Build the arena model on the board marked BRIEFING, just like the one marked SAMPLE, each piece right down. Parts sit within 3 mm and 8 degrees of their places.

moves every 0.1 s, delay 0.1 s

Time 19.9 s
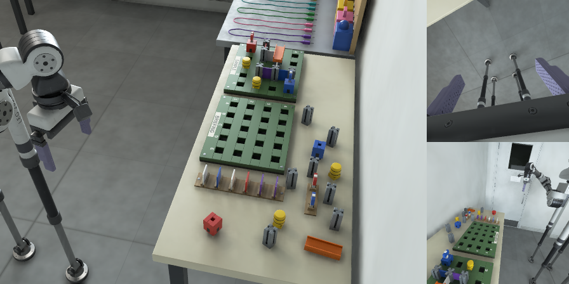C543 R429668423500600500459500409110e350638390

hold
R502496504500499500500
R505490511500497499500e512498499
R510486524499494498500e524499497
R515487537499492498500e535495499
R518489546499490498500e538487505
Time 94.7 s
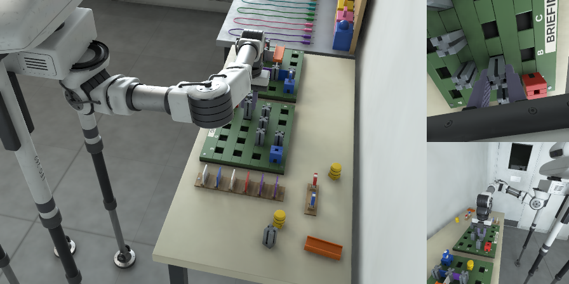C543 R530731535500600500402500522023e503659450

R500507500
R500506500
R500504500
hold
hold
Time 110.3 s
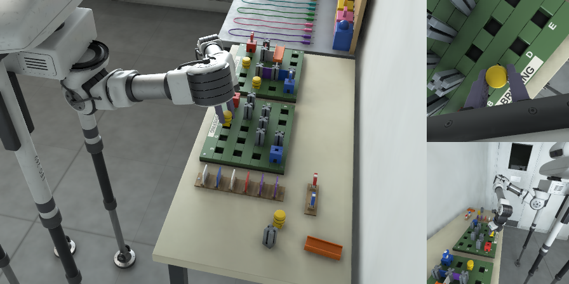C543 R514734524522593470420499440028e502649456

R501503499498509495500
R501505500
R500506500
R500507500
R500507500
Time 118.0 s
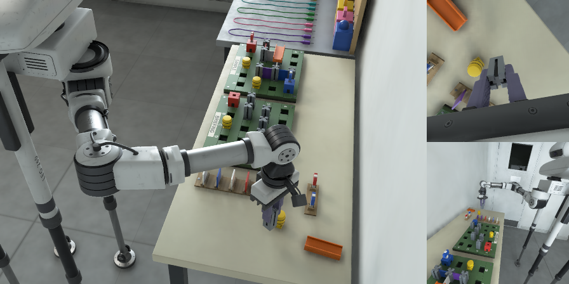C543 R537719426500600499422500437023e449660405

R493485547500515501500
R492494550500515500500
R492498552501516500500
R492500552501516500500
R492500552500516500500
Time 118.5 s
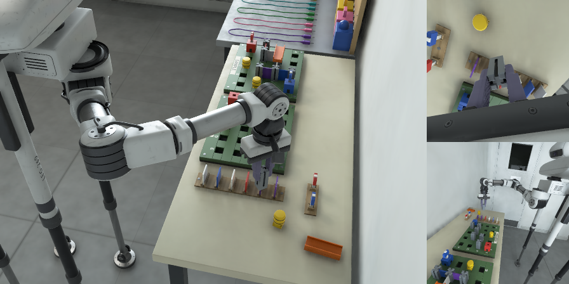C543 R533714453499600499408499462023e455653409

R492501552500515500500
R492501552501515500500
R492502551501516500500
R492504551500516500500
R492507551500516500500e528498517
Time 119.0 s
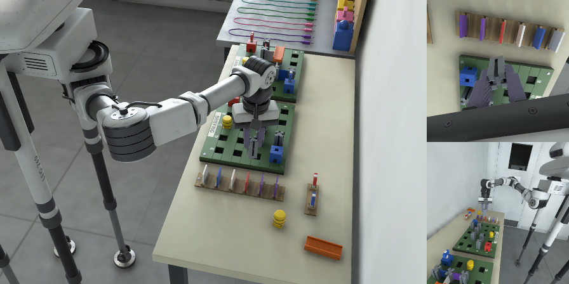C543 R528715481499600499401499490023e467647417

R492510551501516499500e532515515
R493514549501515499500e533517517
R494519543500514500500
R494522536500513500500
R496520522501509500500
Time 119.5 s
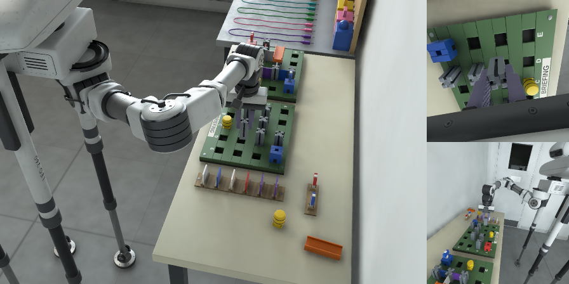C543 R524724505499600499401499517023e483652427

R499516508501505500500
R500509501
hold
hold
hold
R500502500
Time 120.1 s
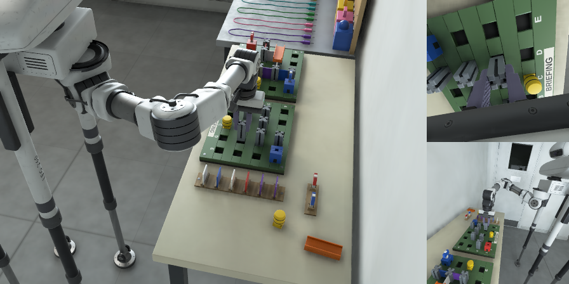C543 R524728508499600500402499521023e485654428

R500505501
R500507501
R500508500
R500508500
R500507500
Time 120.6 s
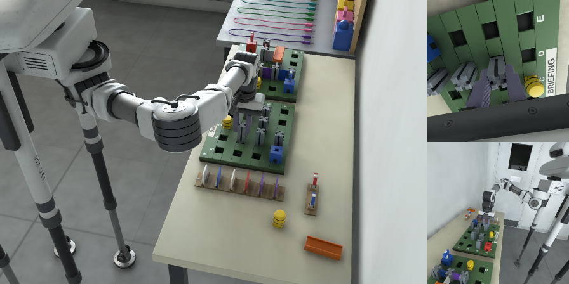C543 R524731508499600500402499521023e486656428

R500506500
R500504500
hold
hold
R500500500500500500512
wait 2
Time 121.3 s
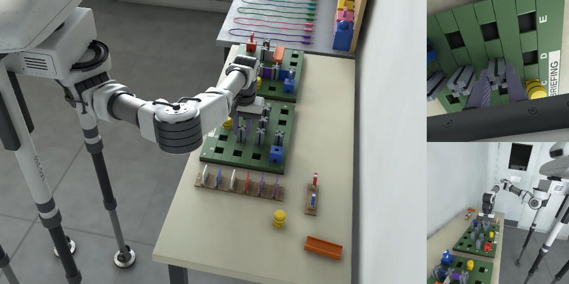C543 R524734508499600500402499521023e486657428

hold
hold
hold
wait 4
R500498500
R500488500
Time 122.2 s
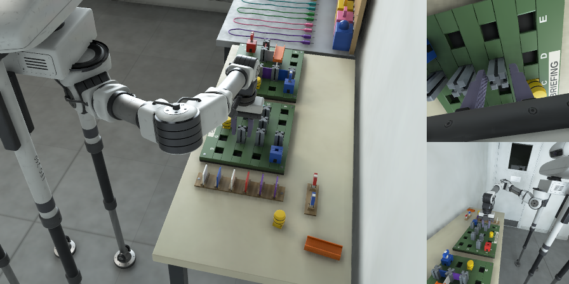C543 R524733508499600500402499521035e486656428

R501479498
R504476487
R507478474500501500513
R511484461500502500500
R514490452
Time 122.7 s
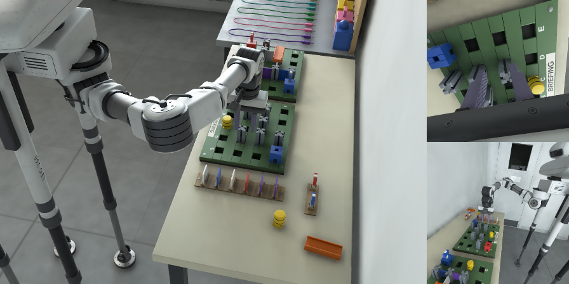C543 R527722498499600500403499523035e478652423

R515495447500502500500
R514498447
R514499447499502500500
R515500447499502500500
R515502447
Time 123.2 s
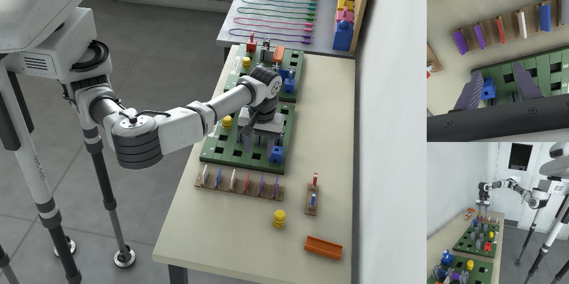C543 R535721469499600500403499526048e465654413

R515503447500502500500
R515505447
R515507448499502500500
R514511452
R512515458500501499500
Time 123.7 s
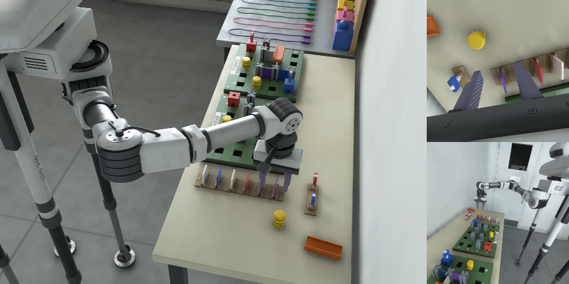C543 R543725441499600500404499529048e459659409

R508516473500501499500
R504514487
R502508497
hold
R500500500
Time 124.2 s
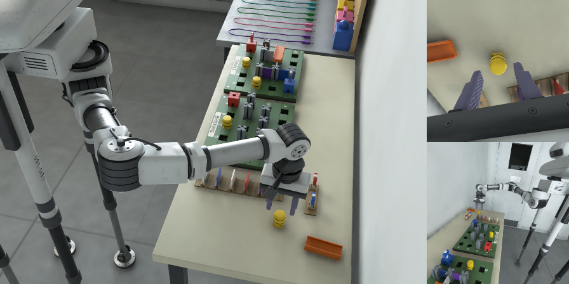C543 R545730433500600500404500530048e459662408

hold
R500501500
R500509500
R500517501
R500521501
R500520500
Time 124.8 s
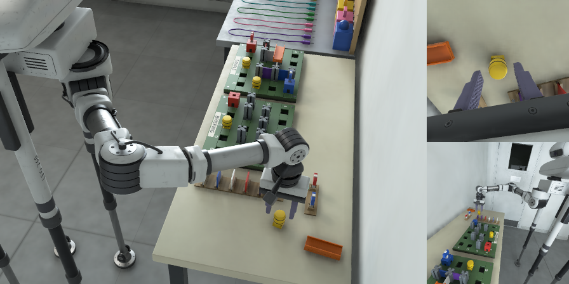C543 R545736433500600500404500530048e460665408

R499515500
R500509500
R500504500
hold
hold
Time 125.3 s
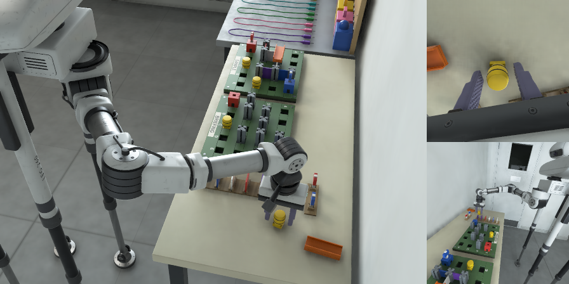C543 R545741433500600500404500530048e460668408

R500500500500500500460
R500500500500500500460
R500501500500500500460
hold
R500500500500500500460
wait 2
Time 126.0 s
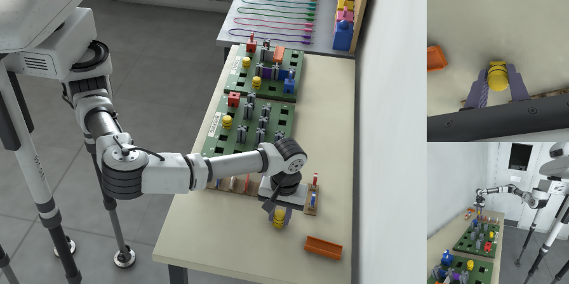C543 R545741433500600500404500530028e460668408

hold
R500488500
R499476502
R494470514500498500500
R489471527500496500500
R485476539500494500500
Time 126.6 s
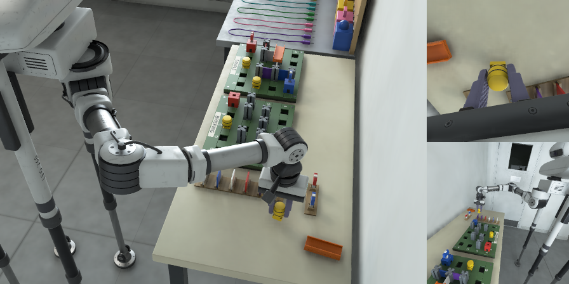C543 R544731438500600500404500528028e458661408

R482483546500494501500
R480490550500494501500
R479494552501494500500
R479498552501494500500
R480501551500494500500
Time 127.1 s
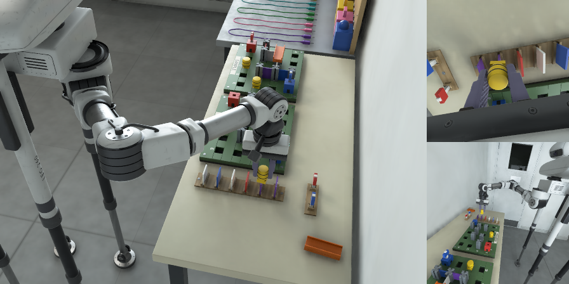C543 R533724463500600499401500517028e461656411

R480505551500494501500
R480508550501494501500
R481513547501494500500
R484516540500495500500
R490517526500496500500
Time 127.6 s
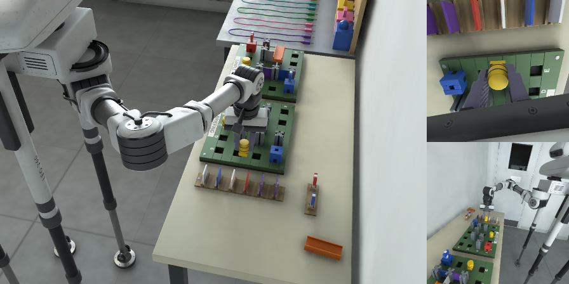C543 R522729490500600499400500506028e473656417

R496515511
R499509503
hold
hold
hold
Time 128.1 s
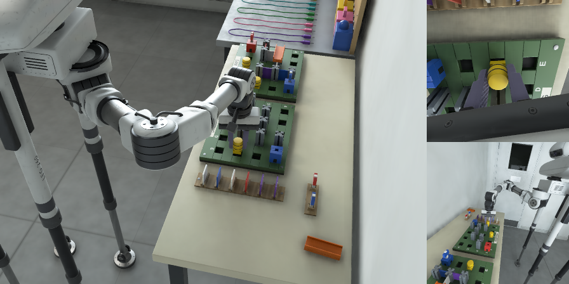C543 R520734494500600500400500503028e475658418

R501502499
R501505499500501500500
R500507499
R500507500
R500507500
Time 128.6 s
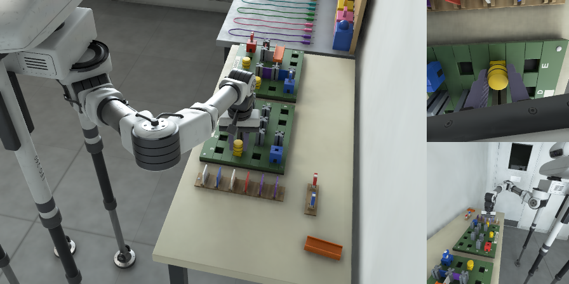C543 R521736494500600500400500504028e475659418

R500508500
R500506500
R500504500
hold
hold
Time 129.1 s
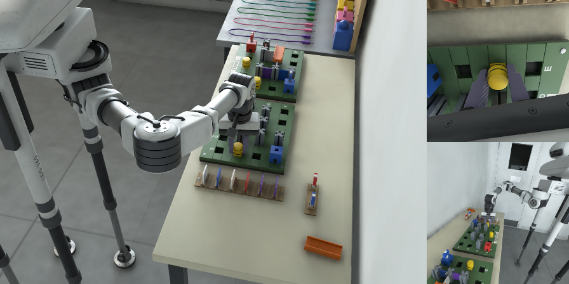C543 R521738494500600500400500504028e476660418

R500500500
hold
hold
hold
R500501500500500500513
hold
R500502500
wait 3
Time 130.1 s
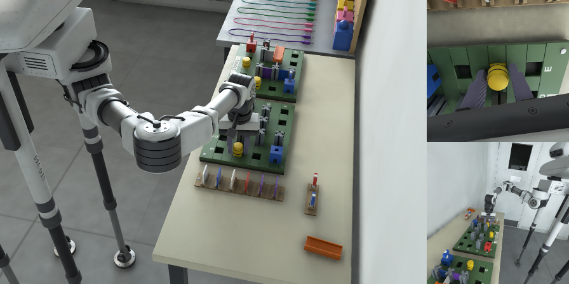C543 R521739494500600500400500504041e476660418

hold
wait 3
R500496500
R500487500
R499477499
R498468497500501500500
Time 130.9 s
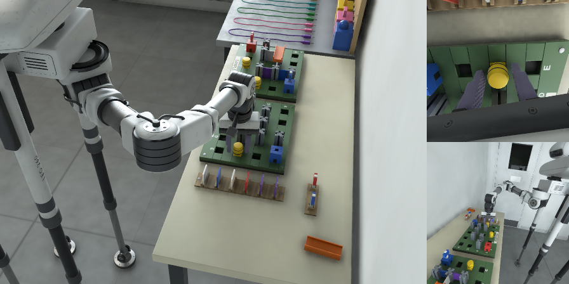C543 R521735494500600500400500504041e475657418

R495467491500502500479
R488476479500504500500
R481486466500507500500
R477495459500508500500
R477503459500508501500
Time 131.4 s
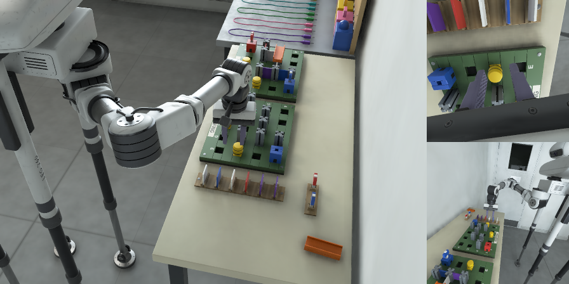C543 R514722483500600500401500512022e458652410

R479511464500507501500
R483515472500505500500
R491515484499504500500
R497512494
R500507499
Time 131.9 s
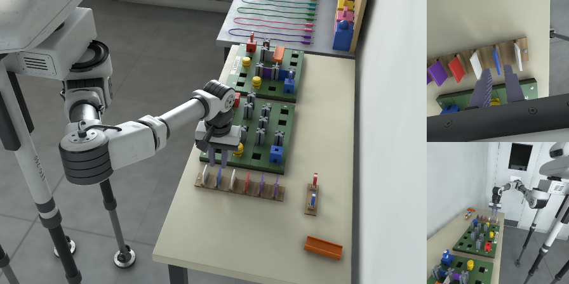C543 R506728469500600500402500522020e444655405

hold
hold
R501508500
R502516500
R502519500
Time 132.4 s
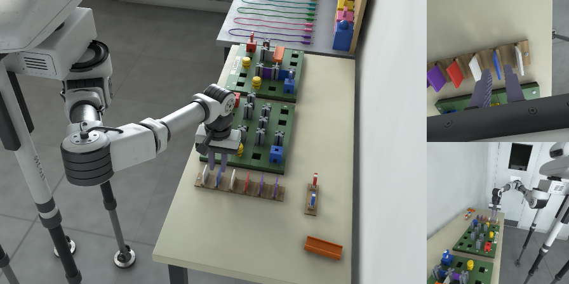C543 R506732468500600499402500522020e445657405

R501518500
R500514500
R500508500
R500504500
hold
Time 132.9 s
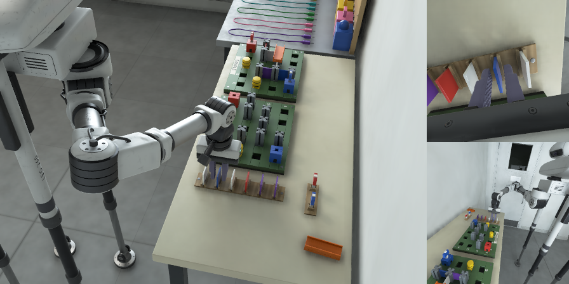C543 R507739468500600499402500522020e447660404

hold
R500500500500500500480
hold
hold
hold
hold
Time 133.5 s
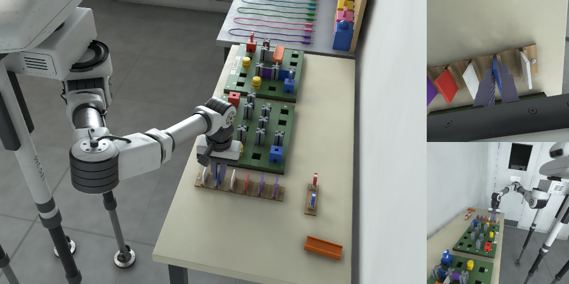C543 R507739469500600499402500522003e447660404

hold
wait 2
R500490500
R500480500500498500500
R500475501500491500500
R502472502500484500500
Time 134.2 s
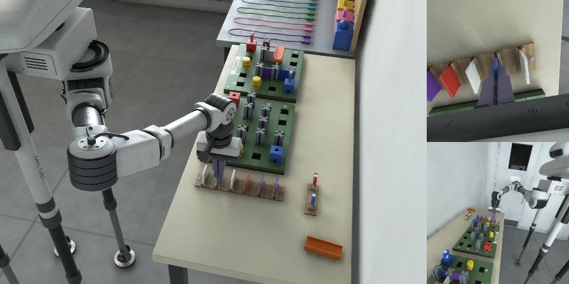C543 R507734469500600499402500519003e445656405

R505466505500477501500
R509463509500472501500
R517468517500470500500
R525476523500469500500
R531487529500468500500
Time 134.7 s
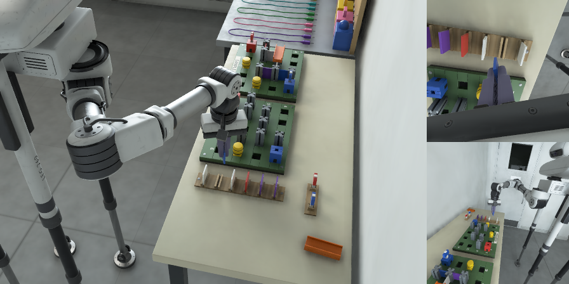C543 R512716474500600499404500472003e454652409

R535496532500467500500
R536501534500466500500
R536502534500466500500
R536502533500467500500
R534503531500469500500
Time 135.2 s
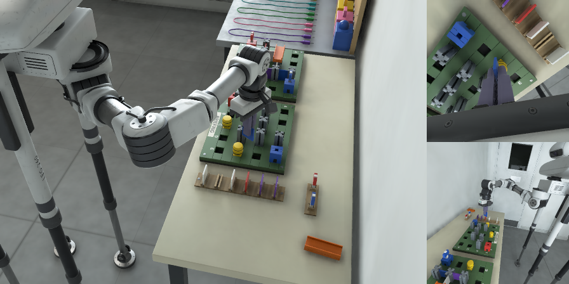C543 R531715492499600499439499421003e479656422

R529505527500472499500
R524507522501477499500
R515510514501485499500
R508511507500491499500
R503507502
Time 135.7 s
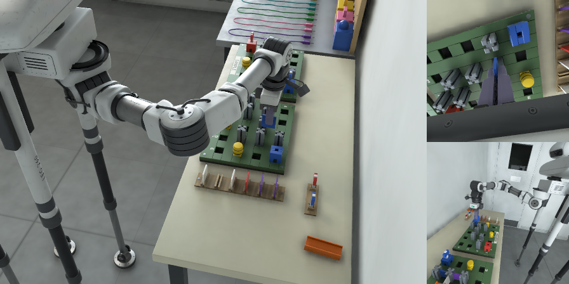C543 R544719503500600500476500403003e490661431

R501502500500499500500
R500500500
hold
R500501500
R501503500
R502506500
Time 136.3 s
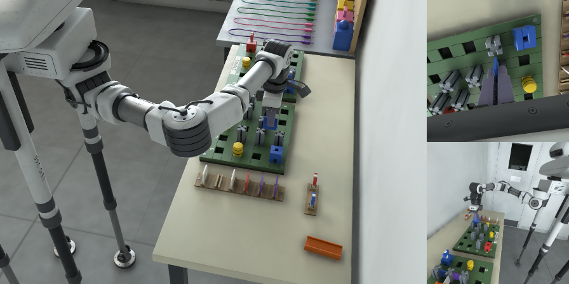C543 R544721504500600500479500402003e490662431

R502507500
R501508500
R500511500
R500515500
R500518500
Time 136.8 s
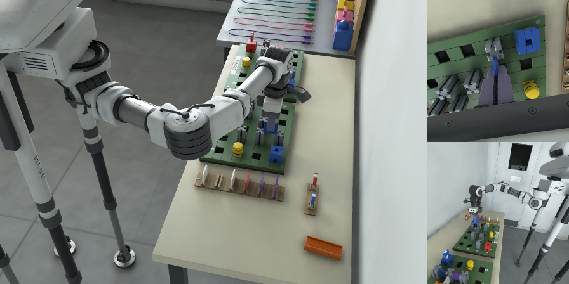C543 R545726504500600500478500402003e491664431

R500520500
R500519500
R500515500
R500510500
R500506500
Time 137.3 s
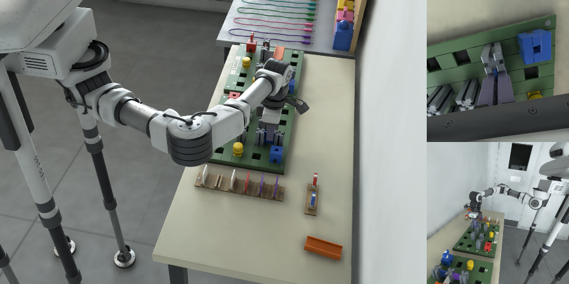C543 R545735504500600500478500402003e492669431

R500503500
hold
hold
R500500500500500500512
hold
hold
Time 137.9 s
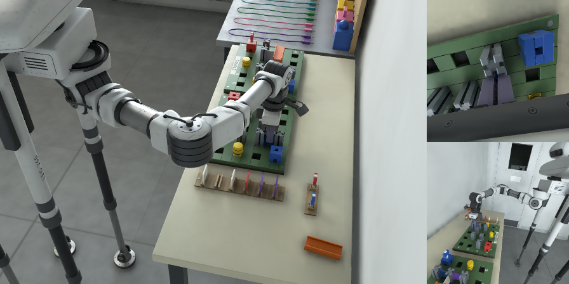C543 R545736504500600500478500402011e492669431

R500499500
hold
hold
hold
hold
